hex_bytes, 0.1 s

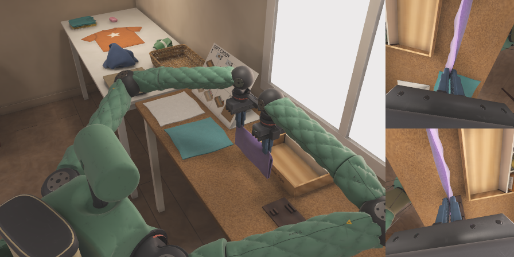R 237 860 1035, 1 100 0, 91 -1 42, 6. L 158 859 1204, 1 100 0, -91 0 -42, 6. Base. Camera 1057, -2 59 81, 100 4 0

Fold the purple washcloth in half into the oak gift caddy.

7D388F7EA7EC7FD807EED8327747F28147FF803EEC800800800
